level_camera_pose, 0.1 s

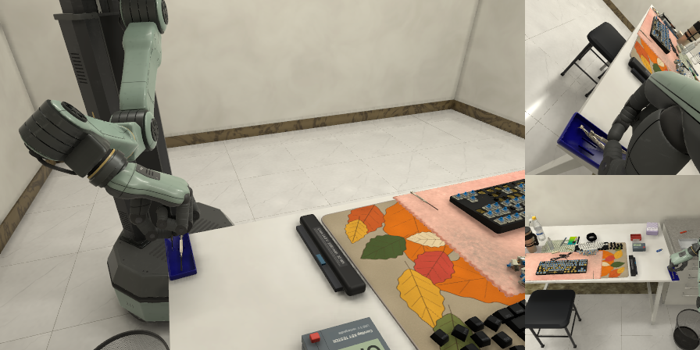R -179 397 474, 6 99 -12, 96 -2 27, 0, tips 22 45 128, 25 63 130, 8 54 76, -14 51 67. Camera 432, -2 49 87, 100 4 0
R455599368506599488596498527000t500500500i500500500m500500500r500500500

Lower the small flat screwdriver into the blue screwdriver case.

R455603368503599490596500527000t501505498i501495498r500499501
